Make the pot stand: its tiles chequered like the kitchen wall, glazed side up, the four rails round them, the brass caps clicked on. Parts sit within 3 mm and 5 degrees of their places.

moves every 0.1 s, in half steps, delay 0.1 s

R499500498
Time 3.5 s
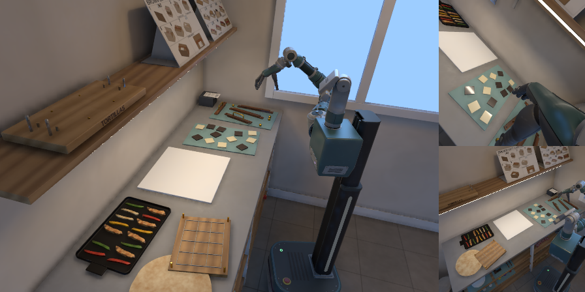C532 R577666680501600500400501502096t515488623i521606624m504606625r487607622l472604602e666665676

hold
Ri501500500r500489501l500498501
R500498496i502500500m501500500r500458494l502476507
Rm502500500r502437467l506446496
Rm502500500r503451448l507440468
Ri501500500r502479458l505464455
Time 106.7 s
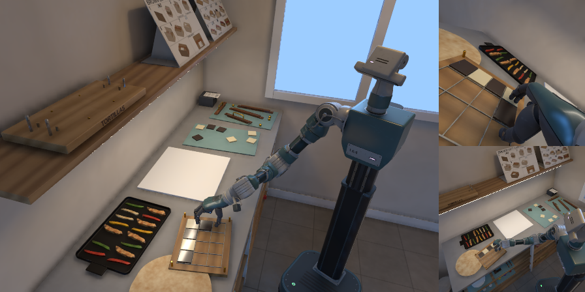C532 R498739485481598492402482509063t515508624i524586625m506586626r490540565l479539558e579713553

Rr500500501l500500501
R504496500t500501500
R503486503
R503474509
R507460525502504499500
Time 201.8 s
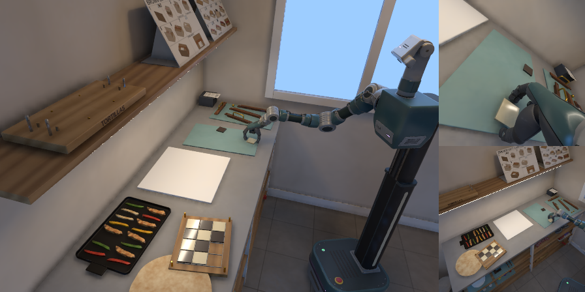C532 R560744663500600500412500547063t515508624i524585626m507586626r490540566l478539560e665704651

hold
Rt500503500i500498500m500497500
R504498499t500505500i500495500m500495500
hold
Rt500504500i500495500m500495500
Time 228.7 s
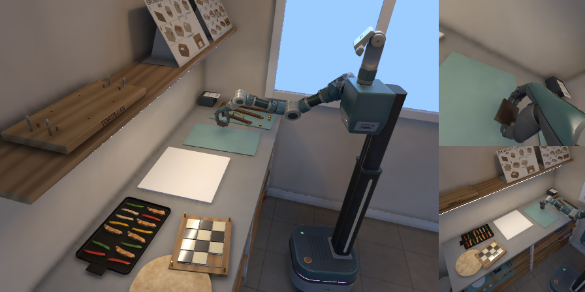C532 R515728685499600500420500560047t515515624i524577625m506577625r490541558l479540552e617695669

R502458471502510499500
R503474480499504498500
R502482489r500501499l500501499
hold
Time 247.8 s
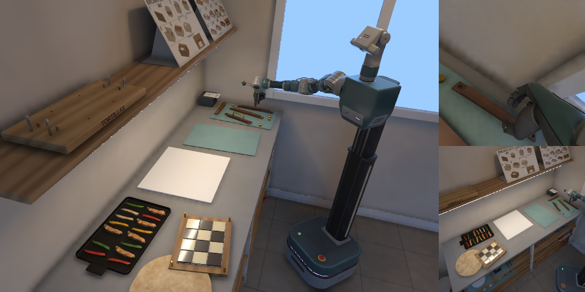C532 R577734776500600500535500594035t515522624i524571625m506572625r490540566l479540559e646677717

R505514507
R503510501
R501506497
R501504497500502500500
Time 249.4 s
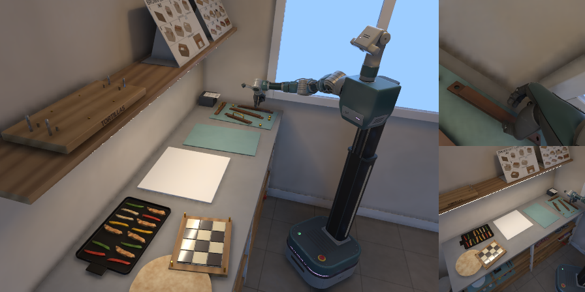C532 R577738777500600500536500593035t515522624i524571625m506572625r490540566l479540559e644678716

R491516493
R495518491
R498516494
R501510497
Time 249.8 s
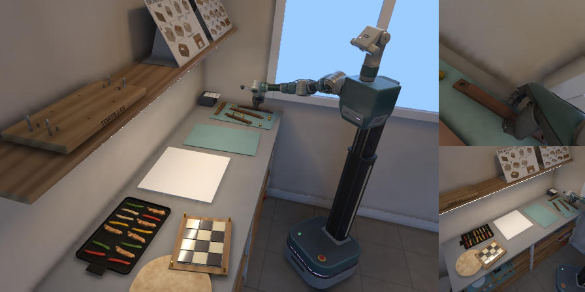C532 R575741776500600500536500593035t515522624i524571625m506572625r490540566l479540559e641679715

hold
hold
hold
Rt500505500i500495500m500496500
hold
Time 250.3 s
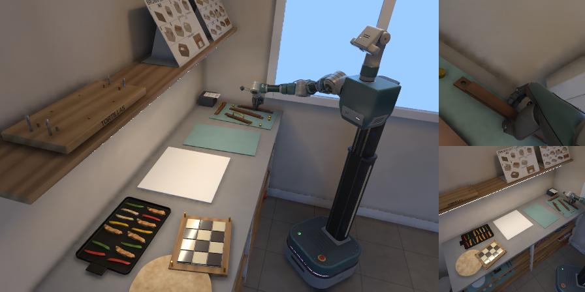C532 R575743776500600500536500593034t515522624i524571625m506572625r490540566l479540559e641679715

Rt500505500i500495500m500496500
Rt500504500i500495500m500496500
Rt500504500i500495500m500496500
Rt500504500i500499500m500496500
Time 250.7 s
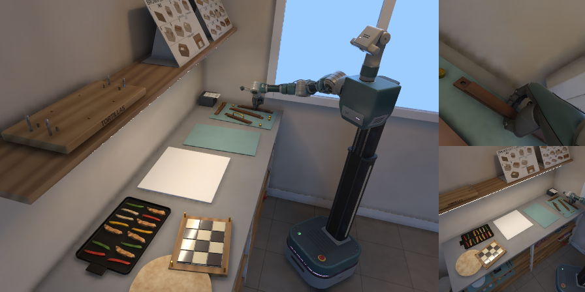C532 R575743776500600500536500593023t515528624i524565626m506566625r490540566l479540559e641679715

Rt500499500m500496501
Rt500505499i499496499m500499500
Rt501514496i499491498m499495498r500500497l500500498
Rt502523492i498488496m499492495
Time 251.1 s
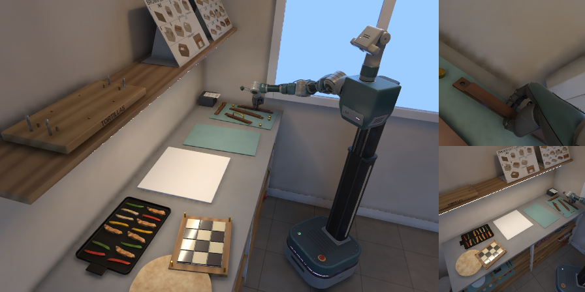C532 R575743776500600500536500593021t515528625i524564626m507564626r490540566l479540559e641679715

R498494494t502523492m499491495r500500497l500500497
R492486490t502523492i498487496m500490496r500500497
R487476488500494500500r500500497l501500498
R482470485500488500500r500500497l501501498
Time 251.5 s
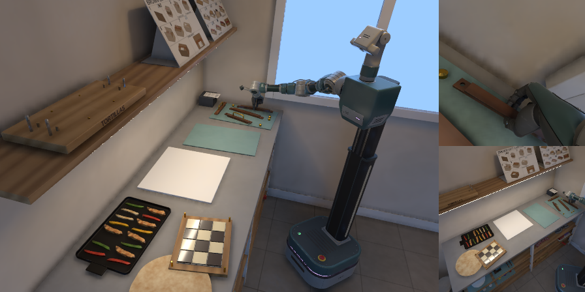C532 R574741775500600500536500593019t515530624i523563626m506564625r490540562l479540556e640679715

R479466482500480500500r500500497l500501498
R476462481501474502500
R476462481501470502500r500501497l500500498e512484510
R476464481500468500500
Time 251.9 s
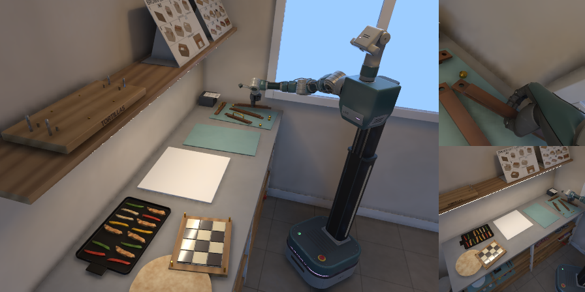C532 R569734772500600500521500598019t514530624i523563626m507564625r491540559l479541553e642677716

R476464481500466500500
R477462483500466500500t504522493r499501499l500501499
R477464483500468500500
R477464483499470503500
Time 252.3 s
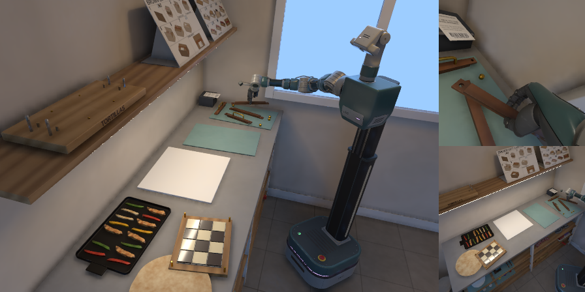C532 R563727768501600500496500600019t515530624i523563626m507564625r490541557l479541552e645674718

R479466482499474503500t503523492r500502499
R481470484500482500500
R482476485500490500500
R488482490500496500500
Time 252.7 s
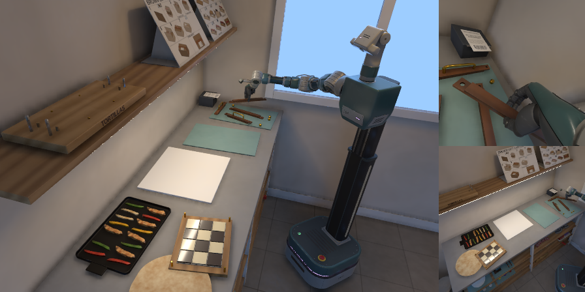C532 R558720765500600500479500598019t515530624i523563626m507564625r490543556l478542551e646673719

R495488493
hold
hold
hold
B502501502
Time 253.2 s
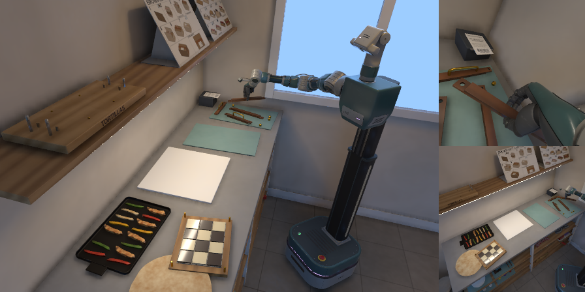C532 R557718764500600500478500598019t515530624i523563626m507564625r490543556l478542551e645672719

B506502508
B511504518
B517507528
B524509538
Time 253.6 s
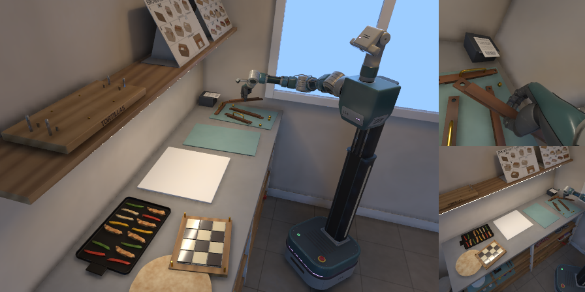C532 R550719758500600499475501597019t515530624i523563626m507564625r490543556l478542551e641672716

B529511546
B534513553
B538516560
B541518566
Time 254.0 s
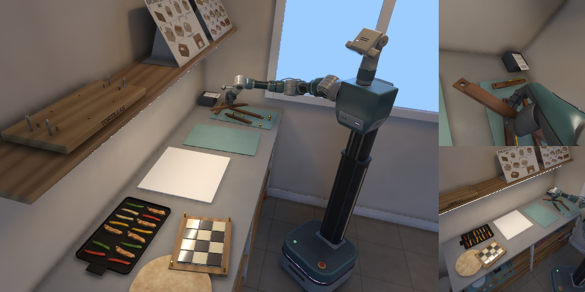C532 R521719725500600499462501592019t515530624i523563626m507564625r490543556l478542551e619672699

B544519572
B547520576
R501498497 B549521579
B550522582
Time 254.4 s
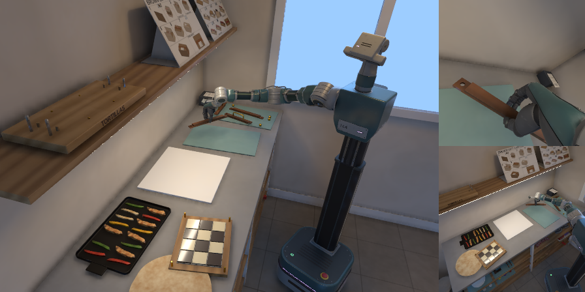C532 R488719669500600500443501582019t515530624i523563626m507564625r490543556l478542551e590672666

Rt502522493 B551523583
B551523583
B550522581
B549521579
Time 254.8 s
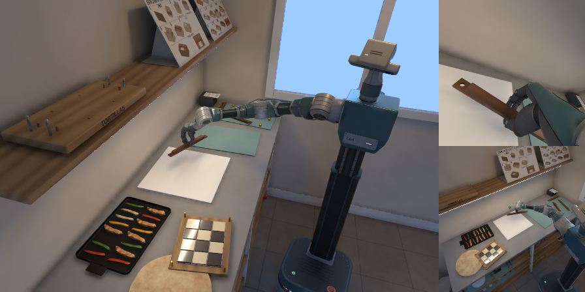C532 R466719597500600500424500565019t515530624i523563626m507564625r490543556l478542551e566672620

B547520576
B544519571
B540517566
B536515559
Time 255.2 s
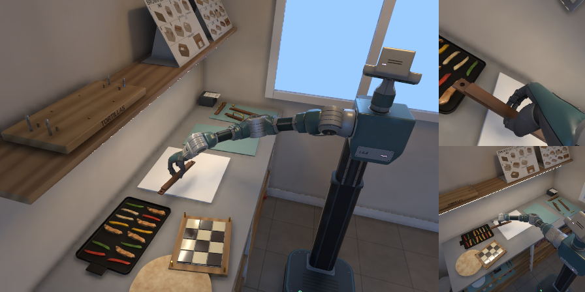C532 R461719530501600500412500547019t515530624i523563626m507564625r490543556l478542551e553672573

B532513552
B528511544
B523509536
B517506527
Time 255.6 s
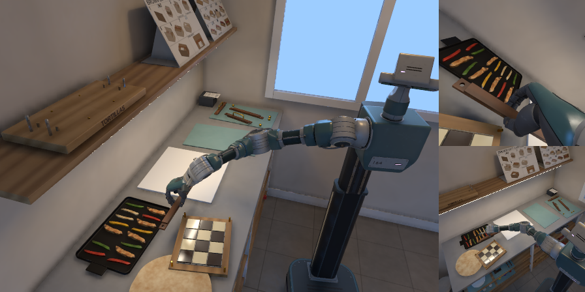C532 R466719490500600500406500535019t515530624i523563626m507564625r490543556l478542551e552672540

B511504517
B505501508
hold
hold
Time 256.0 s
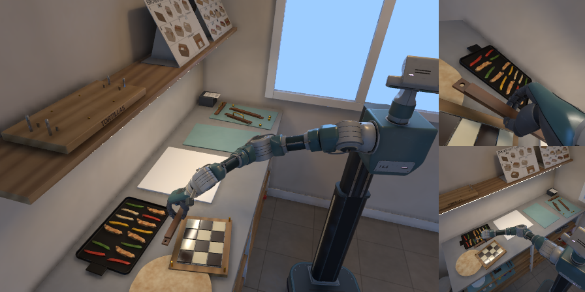C532 R470718472500600500404500529019t515530624i523563626m507564625r490543556l478542551e552672527

hold
hold
hold
hold
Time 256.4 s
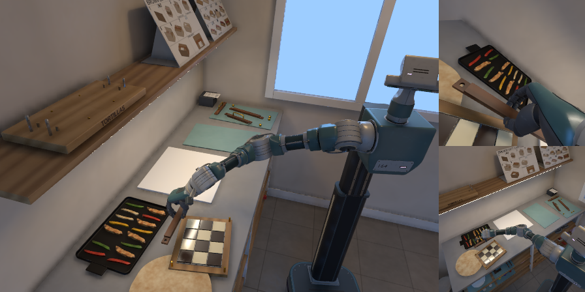C532 R469719473500600500404500529019t515530624i523563626m507564625r490543556l478542551e552672528

hold
hold
R504506494500496500500
R504518488502490499500
R505528479504486499500
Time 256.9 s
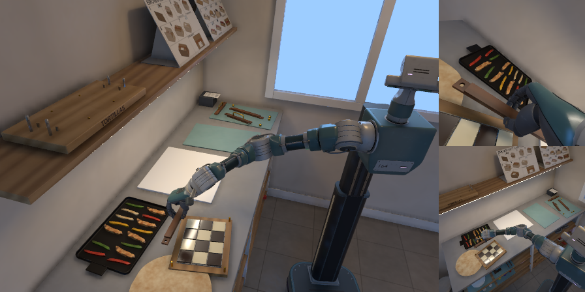C532 R469719473500600500404500529019t515530624i523563626m507564625r490543556l478542551e552672527

R504530475504482499500
R504526477502484499500
R504522483503486501500
R504516488503490501500
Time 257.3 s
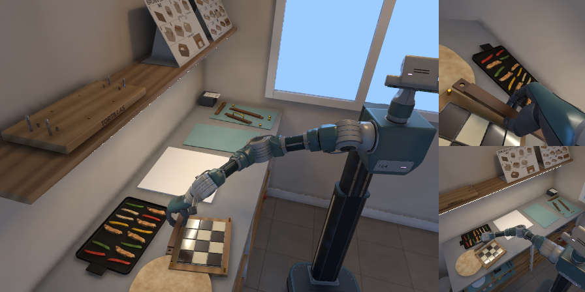C532 R470726468502600503401501517019t515530624i523563626m507564625r490543556l478542551e551672525

R505512492502492499500
R504508494
R503506497500498500500
hold
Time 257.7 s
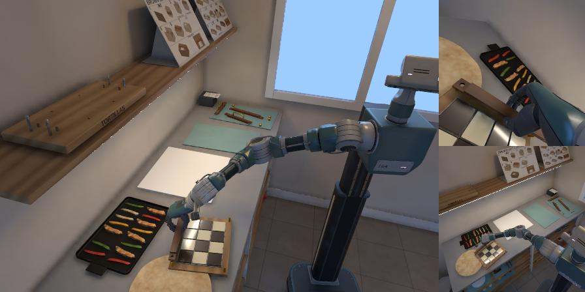C532 R470729466501600504401501511019t515530624i523563626m507564625r490543556l478542551e551673524

R504500500
hold
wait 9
R502498499499500503500
R503500497
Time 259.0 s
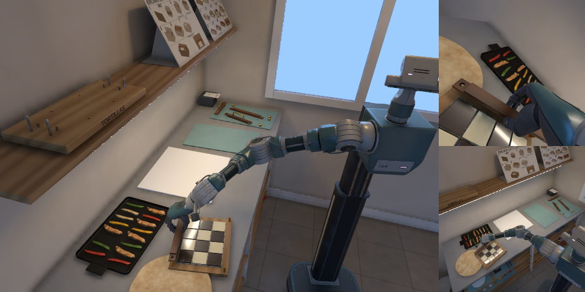C532 R470730466501600504401501511019t515530624i523563626m507564625r490543556l478542551e551673523

R504502494498502505500
R504500492
R503502497499500503500
R502502499
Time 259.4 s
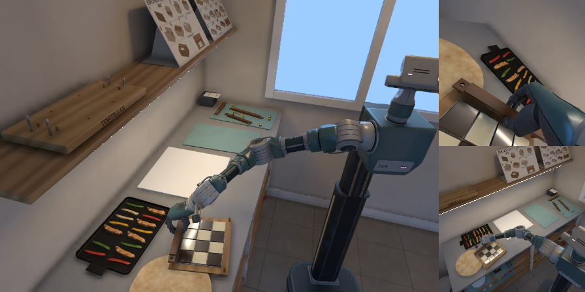C532 R470730464499600503401498512019t515530624i523563626m507564625r490543556l478542551e551674523

R503506501
R504506500e495494493
R504504500503500501500
hold
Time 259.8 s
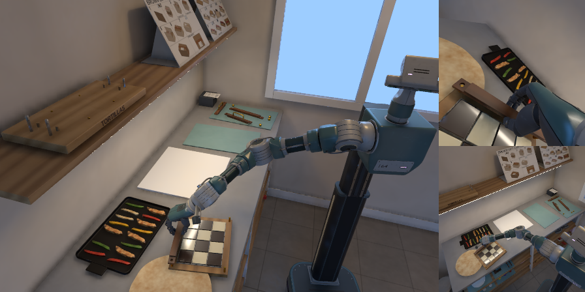C532 R470731464498600503401498511019t515530624i523563626m507564625r490543556l478542551e551673523

R503500503
R501502504
R503502501
R503500497
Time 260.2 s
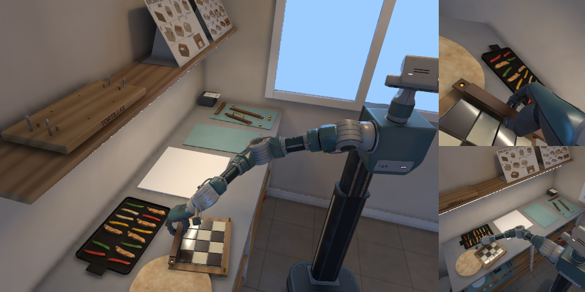C532 R470732464498600504401497511019t515530624i523563626m507564625r490543556l478542551e551673523

R504500499
hold
R505500502
hold
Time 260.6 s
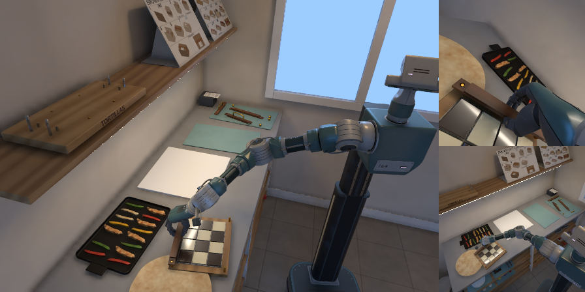C532 R470733464498600504401497511019t515530624i523563626m507564625r490543556l478542551e551673523

hold
hold
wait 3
R503498501497500499500
R503500501
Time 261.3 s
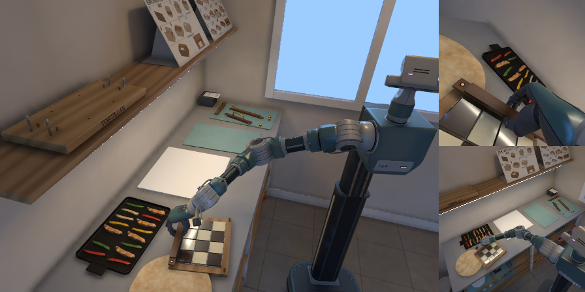C532 R470733464498600504401497511019t515530624i523563626m507564625r490543556l478542551e551673523

R503500501497500499500
R503500501
R504502500498502501500
R505504502498502501500
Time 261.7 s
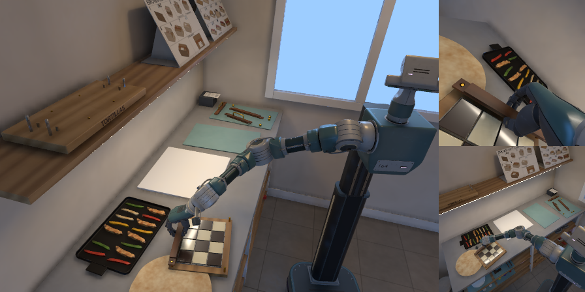C532 R470734464499600502401498512019t515530624i523563626m507564625r490543556l478542551e551674523

R503502501498500501500
R501502502498498501500
R501504502496498501500
R503508503496500500500
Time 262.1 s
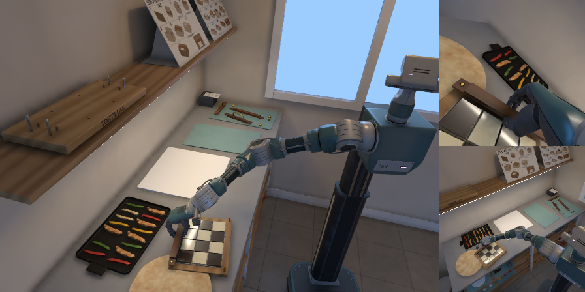C532 R470735464498600501401498511019t515530624i523563626m507564625r490543556l478542551e552675523

R503510503
R503510501498500501500
R503506501
R504500500
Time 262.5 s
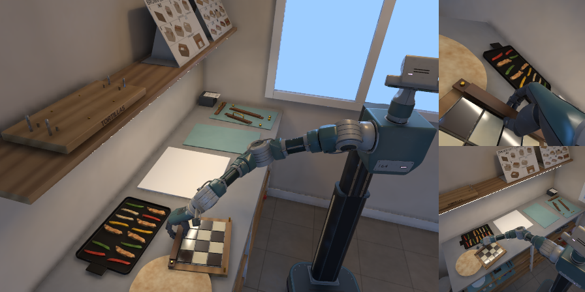C532 R470737464498600499401499512019t515530624i523563626m507564625r490543556l478542551e553676523

hold
hold
R503500501t502517495i499490497m499492497
Rt501506499i500497499m500497499
R503500501t500499500i500501500m500501500
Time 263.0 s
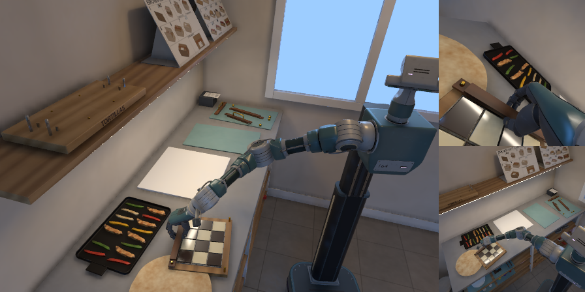C532 R470737464498600499401498511019t515529624i524563626m506564625r490543556l478542551e553676523

Rt500499500i500502500
Rt500499500i499502500m500502500
Rt500498500i500502500m500502500
Rt500494500i500506500m500506500r500499501l500499501
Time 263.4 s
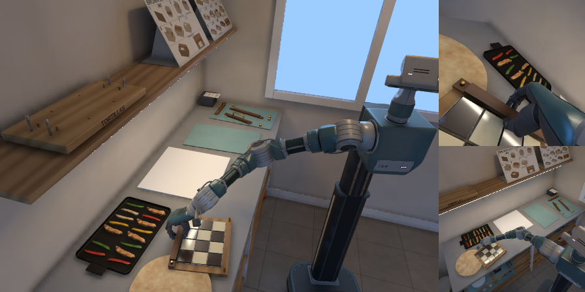C532 R470738464498600499401498512023t515528625i524565626m506566625r490543556l478542551e553676523

Rt500493500i500506500r500499502l500499504
Rt500494500r500498506l500499503
Rt500496500r500499504l501499506
R503498503r500499506
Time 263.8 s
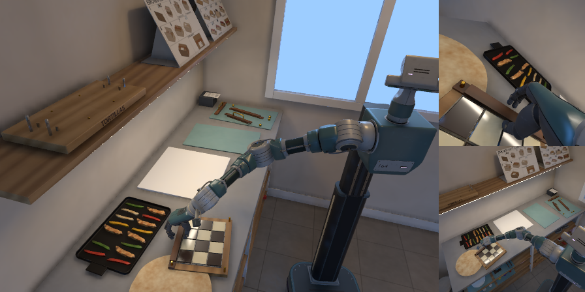C532 R470738464498600499401498511035t515522625i523571626m506571625r490542559l478540554e553676523

R503494509r500499505l501499504
R503488520t500501500r500499503
R503480531500506500500r500500502
R503476542500514500500t500502500
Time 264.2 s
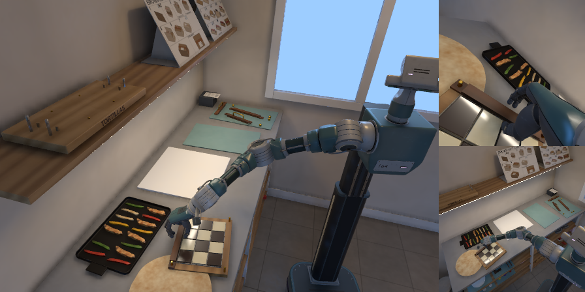C532 R470737466498600499401498512037t515520625i523572626m506572625r490540565l479539559e553676525

R503472548500522500500
R502470551501528497500
R502470551501532497500
R504470550502534499500e498490507
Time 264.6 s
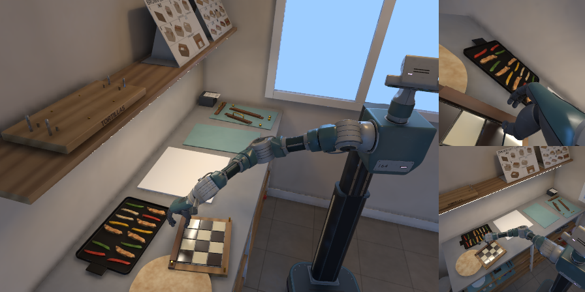C532 R470731476499600499403499526035t515521625i523572626m506572625r490540566l479539560e555676530

R504472550502534499500
R502470551502532499500
R502472551501530497500
R503472548501528497500
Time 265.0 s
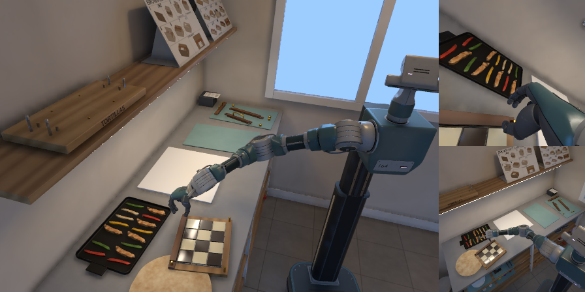C532 R470725486499600500413499549035t515522625i523572626m506572625r490540566l479539560e555675532

R503474544502522499500
R503478537500516500500
R502482527500508500500
R503488518
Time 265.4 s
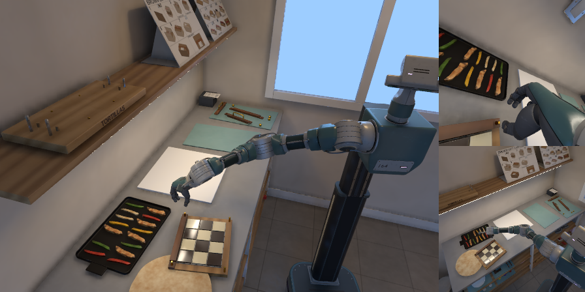C532 R470720496500600500422500563035t515522625i523572626m506572625r490540566l479539560e556675534

R503494507
hold
hold
hold
hold
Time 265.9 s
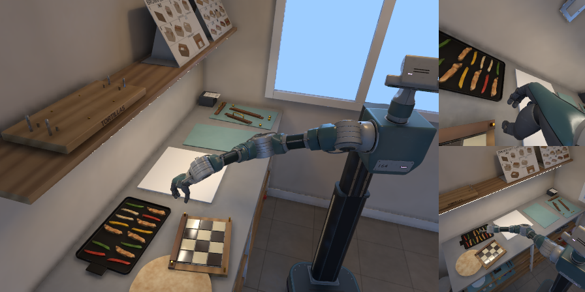C532 R470718498500600500423500564035t515522625i523572626m506572625r490540566l479539560e556675535

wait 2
R501500497 B499499498
B495498491
B488495481
R504498505 B481492470
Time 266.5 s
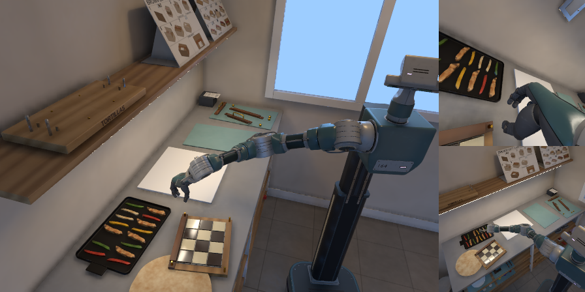C532 R469719502500600500424500565035t515522625i523572626m506572625r490540566l479539560e556675536

R503498507 B475489459
B469488449
B464486442
B460485435
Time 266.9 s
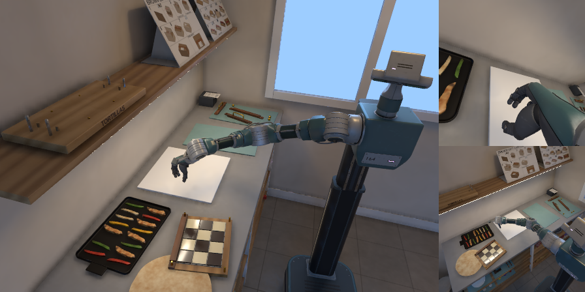C532 R464719540500600500433500574035t515522625i523572626m506572625r490540566l479539560e555675559

B456484429
B453483424
B451482422
B451482420
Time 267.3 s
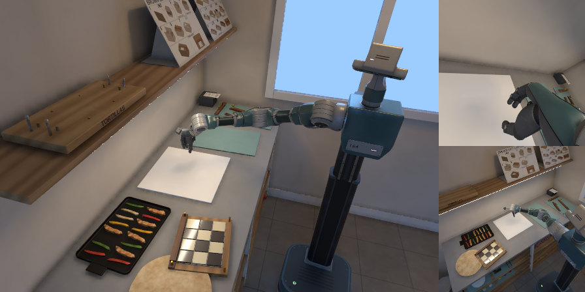C532 R469719603500600500450500587035t515522625i523572626m506572625r490540566l479539560e561675601

B450482419
B451482420
B453483423
B456484428
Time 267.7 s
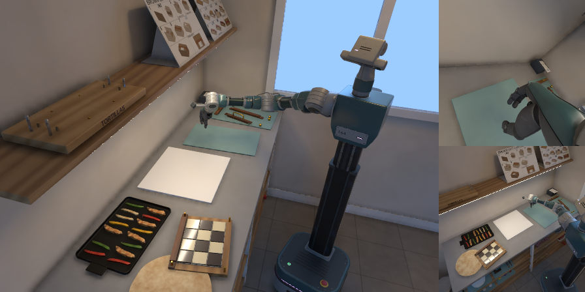C532 R489719670500600500472500596035t515522625i523572626m506572625r490540566l479539560e579675646

B459485433
B463486440
B468487448
B474489457
